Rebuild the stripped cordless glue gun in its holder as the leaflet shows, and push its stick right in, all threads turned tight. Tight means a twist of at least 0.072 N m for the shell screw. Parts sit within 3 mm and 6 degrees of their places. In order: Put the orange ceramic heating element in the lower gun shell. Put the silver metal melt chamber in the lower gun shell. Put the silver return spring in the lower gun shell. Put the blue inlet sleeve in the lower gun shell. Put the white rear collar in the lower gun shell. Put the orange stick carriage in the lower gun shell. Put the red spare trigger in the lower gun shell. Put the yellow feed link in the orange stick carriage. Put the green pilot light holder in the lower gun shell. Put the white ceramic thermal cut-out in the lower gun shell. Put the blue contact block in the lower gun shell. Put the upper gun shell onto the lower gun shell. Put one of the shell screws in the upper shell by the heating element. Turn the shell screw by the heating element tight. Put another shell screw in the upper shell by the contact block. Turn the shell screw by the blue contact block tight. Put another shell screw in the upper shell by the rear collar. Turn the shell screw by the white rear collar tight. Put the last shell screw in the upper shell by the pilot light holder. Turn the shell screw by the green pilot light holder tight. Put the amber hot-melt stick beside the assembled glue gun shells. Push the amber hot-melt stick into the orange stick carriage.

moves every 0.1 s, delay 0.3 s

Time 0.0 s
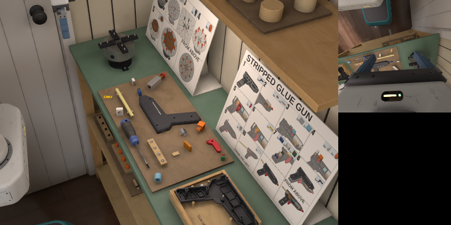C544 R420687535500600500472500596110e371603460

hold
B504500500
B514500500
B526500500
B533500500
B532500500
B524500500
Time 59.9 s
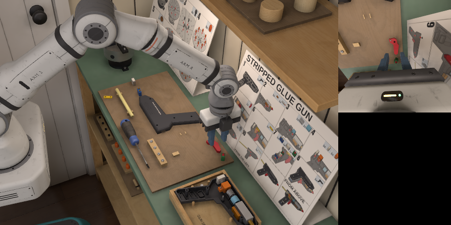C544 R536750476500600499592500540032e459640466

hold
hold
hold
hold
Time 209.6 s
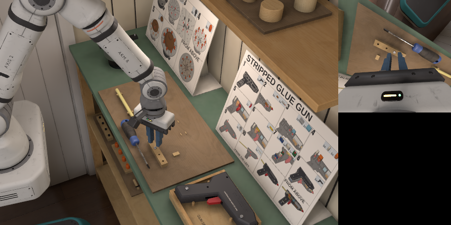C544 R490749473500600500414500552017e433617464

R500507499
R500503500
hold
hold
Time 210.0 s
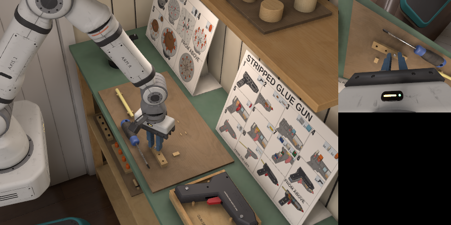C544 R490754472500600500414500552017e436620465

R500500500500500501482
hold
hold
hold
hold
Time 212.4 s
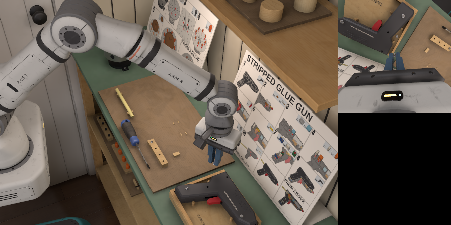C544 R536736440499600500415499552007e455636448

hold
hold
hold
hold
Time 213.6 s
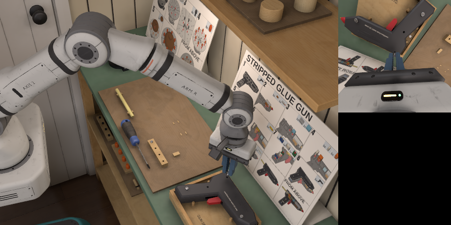C544 R541739437500600500415500552007e458639447

R499504500
hold
hold
hold
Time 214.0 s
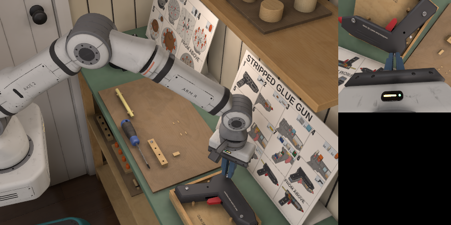C544 R540742437500600500415500552007e458640447

R500503500
R500506500500504500500
R500505500500523500500
R500501500500543500500
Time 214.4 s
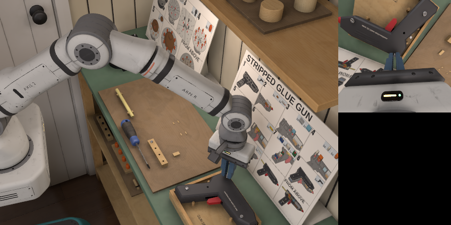C544 R540742437500600500415500552007e458640447

R500500500500555500500
R500500500500558500500
R500500500500559500500
R500500500500558500500
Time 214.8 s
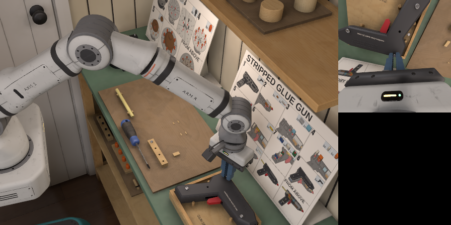C544 R540744437500600500441500581007e459641447

R500500500500558500500
R500500500500558500500
R500500500500558500500
R500500500500558500500
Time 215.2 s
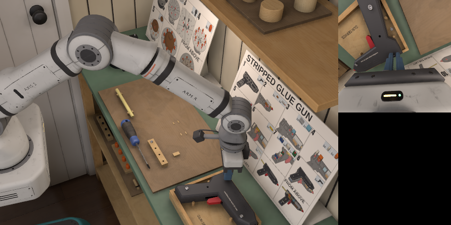C544 R540744437500600500518500598007e459641447

R500500500500559500500
R500500500500559500500
R500500500500558500500
R500500500500558500500
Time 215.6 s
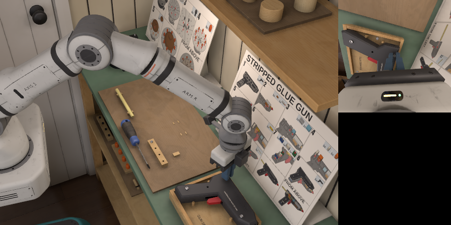C544 R540744437500600500584500554007e459641447

R500500500500558500500
R500500500500558500500
R500500500500558500500
R500500500500559500500
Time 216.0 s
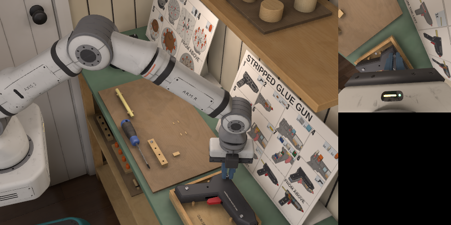C544 R540744437500600500597500476007e459641447

R500500500500559500500
R500500500500555500500
R500500500500536500500
hold
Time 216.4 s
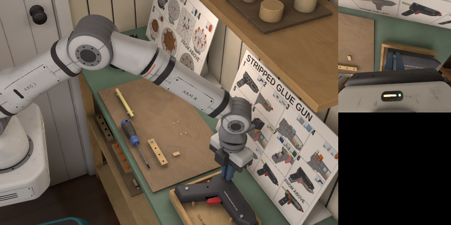C544 R541744437500600500540500408007e459641447

hold
hold
R500500500500500500510
R500500500500500500506
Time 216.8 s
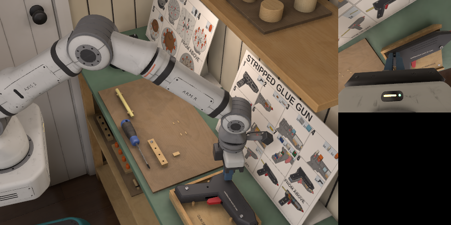C544 R541744437500600500509500400007e459641447

hold
hold
R500499500500488500500
R500499500500466500500
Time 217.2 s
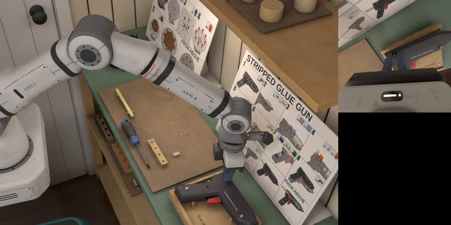C544 R541744437500600500509500400013e459641447

R500500500500448500500
R499500500500441500500
R499500500500440500500
R500499500500440500500
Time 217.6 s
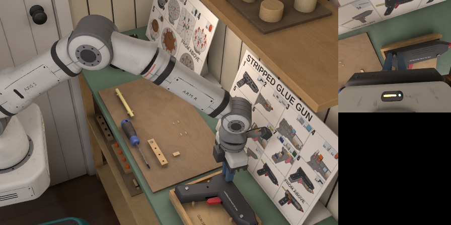C544 R541744437500600500547500412013e459641447

R500500500500440500500
R500500500500440500500
R500500500500440500500
R500499500500440500500
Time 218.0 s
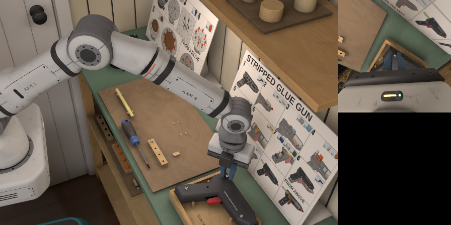C544 R541744437500600500599500487013e459641447

R500500500500440501500
R499500500500440501500
R500500500500441500500
R500499500500441500500
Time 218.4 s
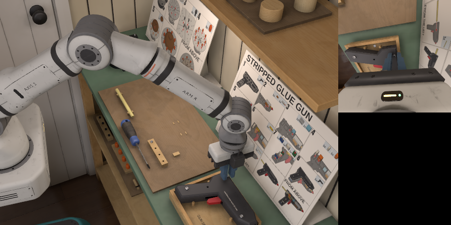C544 R541744437500600500583500556013e459641447

R500499500500440500500
R500500500500440500500
R500500500500440500500
R499500499500440500500
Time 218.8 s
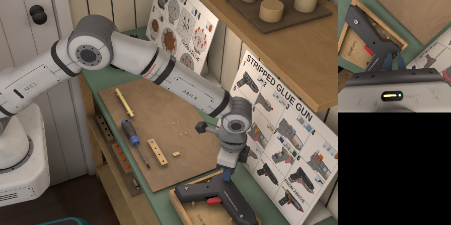C544 R541744437500600500503500600013e459641447

R499500500500440500500
R500500500500440500500
R500499500500440500500
R500500500500440500500
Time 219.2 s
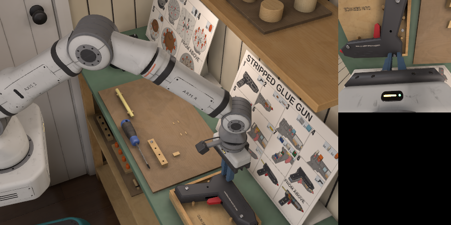C544 R540744437500600500436500577013e459641447

R500500500500441500500
R500500500500441500500
R500499500500440500500
R499499500500440500500
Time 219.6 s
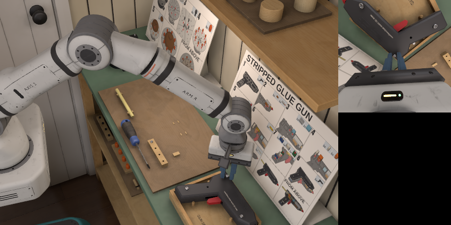C544 R541744437500600500400500504013e459641447

R500499500500440500500
R500500500500440500500
R500500500500453500500
R500500500500475500500
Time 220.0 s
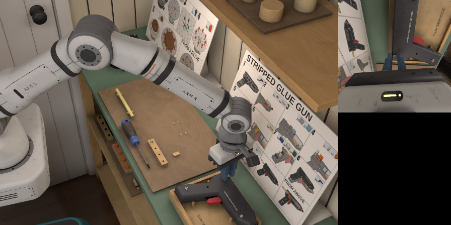C544 R540744437500600500430500429013e459641447

hold
R500500500
hold
R499500500500500500500
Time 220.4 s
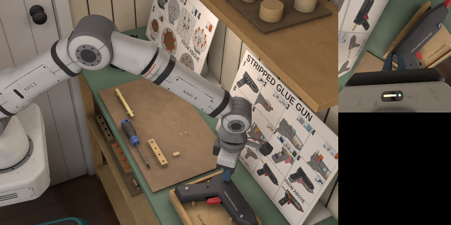C544 R541744437500600500467500406013e459641447

R499502500
R500504500
hold
hold
hold
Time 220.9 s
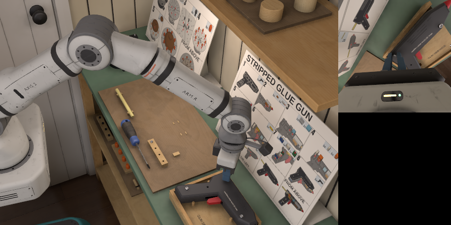C544 R540745437500600500466500406013e459641447

R500500500
R500498500500500500487
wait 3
R500499500500504500500
R500499500500523500500
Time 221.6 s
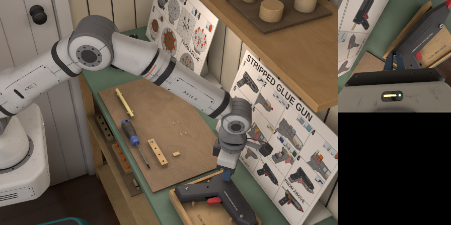C544 R540744437500600500467500406008e459641447

R500499500500544500500
R500499500500557500500
R500499500500560500500
R500499500500560500500
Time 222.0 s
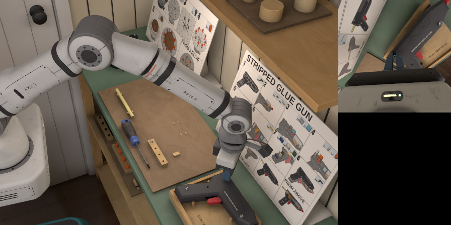C544 R540744437500600500448500414008e459641447

R500499500499559500500
R500499500499559500500
R500499500500560500500
R500499500500560500500
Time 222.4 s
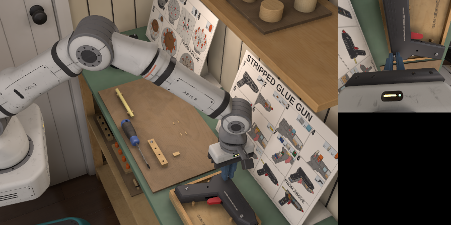C544 R541744437500600500402500480008e459641447

R500499500500560500500
R500499500500559500500
R500499500500559500500
R500499500500560500500
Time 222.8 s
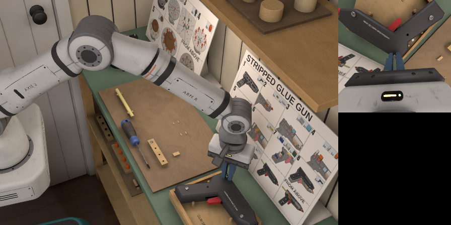C544 R541744437500600500419500559008e459641447

R500499500499560500500
R500499500499560500500
R500499500500559500500
R500499500500560499500
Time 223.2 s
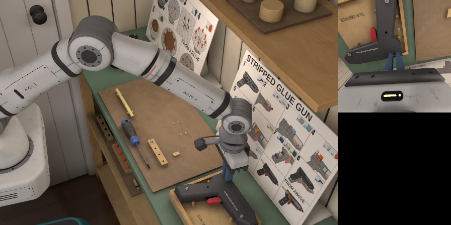C544 R541744437500600500490500599008e459641447

R500499500500560500500
R500499500500560500500
R500499500500559500500
R500499500499559500500
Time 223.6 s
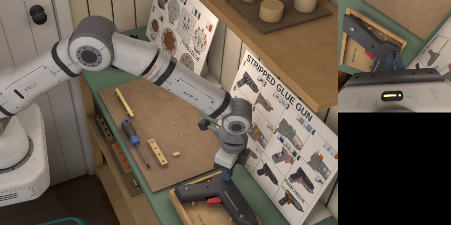C544 R541744437500600500574500567008e459641447

R500499500499560500500
R500499500500560500500
R500499500500560499500
R500500500499559499500
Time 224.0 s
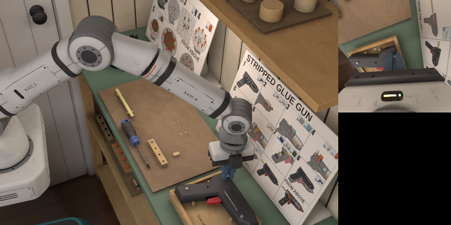C544 R541744437499600500600501501008e459641447

R500500500499559500500
R500500500500560500500
R500499500500556499500
R500499500500537499500
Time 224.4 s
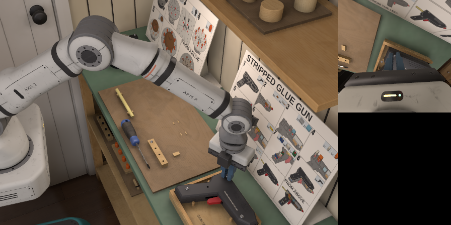C544 R541744437500600500568500427008e459641447

hold
hold
R500499500500500500500
hold
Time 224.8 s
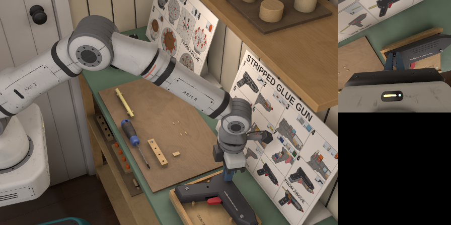C544 R540744437500600500511500401008e459641447

R500499500500500500510
R500499500500500500506
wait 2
R499500500500487500500
R499500500500465500500
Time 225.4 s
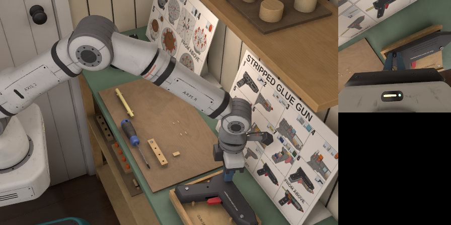C544 R541744437500600500511500401014e459641447

R500500500500448500500
R500500500500442500500
R500500500500441500500
R500500500500440500500
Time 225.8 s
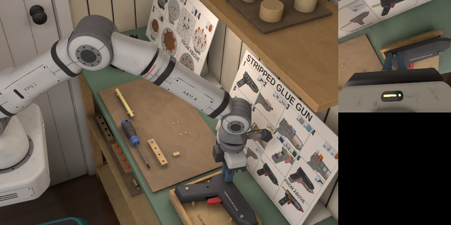C544 R540744437500600500540500408014e459641447

R500499500500440500500
R500500500500440500500
R499500500500440500500
R499500500500440500500
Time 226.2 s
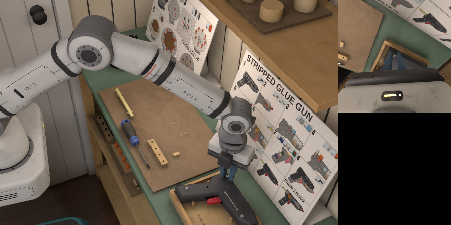C544 R541744437500600500595500468014e459641447

R500499500500441500500
R500499500500441500500
R500500500500440500500
R500500500500440501500
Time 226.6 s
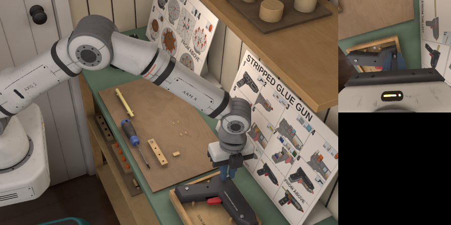C544 R540744437500600500582500557014e459641447

R500500500500441501500
R500500500500441500500
R500500500500440500500
R500499500500440500500
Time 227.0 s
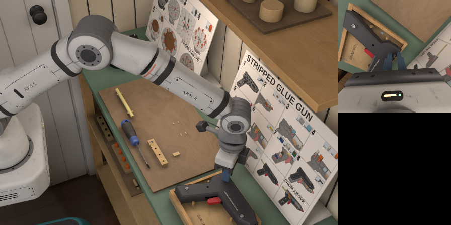C544 R541744437500600500513500599014e459641447

R500500500500440500500
R499500500500441500500
R499499500500441500500
R500499500500440500500
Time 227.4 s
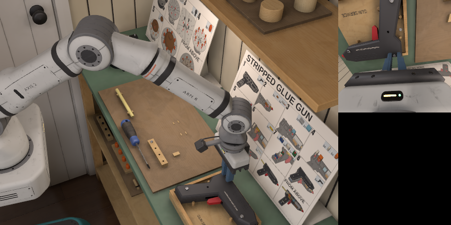C544 R541744437500600500444500583014e459641447

R500500500500440500500
R500500500500440500500
R500500500500441500500
R500499500500441500500
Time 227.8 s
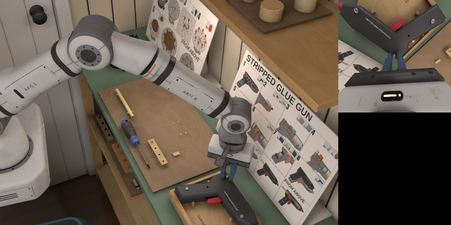C544 R541744437500600500401500514014e459641447

R500500500500440500500
R500500500500440500500
R500500500500453500500
R500499500500475500500
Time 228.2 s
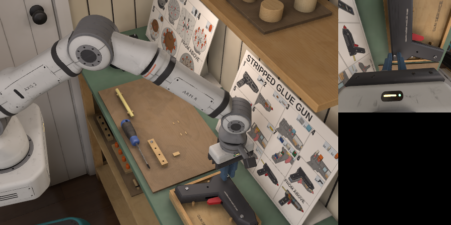C544 R541744437500600500423500436014e459641447

hold
hold
hold
hold
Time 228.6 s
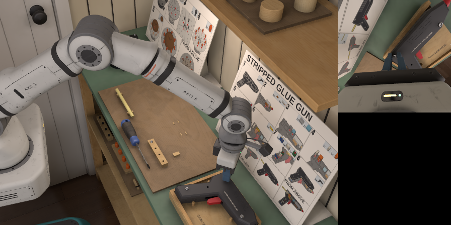C544 R541744437500600500466500406014e459641447

R499501500500500500486
hold
hold
hold
hold
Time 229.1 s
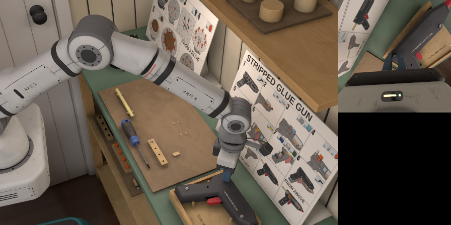C544 R540744437500600500466500406009e459641447

hold
R500500500500504500500
R500500500500523500500
R500499500500544500500
R500499500500557500500
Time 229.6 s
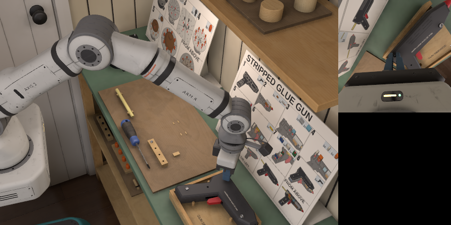C544 R540744437500600500465500406008e459641447

R500499499500559500500
R500499499500560500500
R500500500500560500500
R500500500500560500500
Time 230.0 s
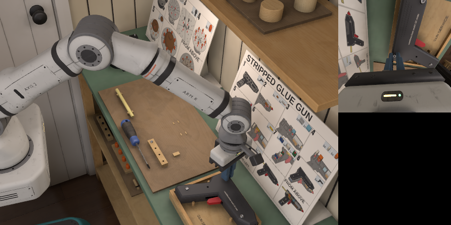C544 R540744437500600500413500451008e459641447

R500500500500559500500
R500499500500559500500
R499499500500560500500
R499499500500560500500
